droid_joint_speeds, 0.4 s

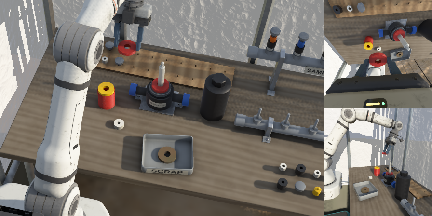R joints 7 26 77 -3 100 -7, 547 -75 229, -40 0 -92, 0 -100 0, 53. Torso joints 371. Camera -530 -320 1354, 61 7 -79, 19 -98 6

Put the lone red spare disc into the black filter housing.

[0.34, 0.13, -0.20, -0.14, 0.04, -0.34, 0.59, 0.000]
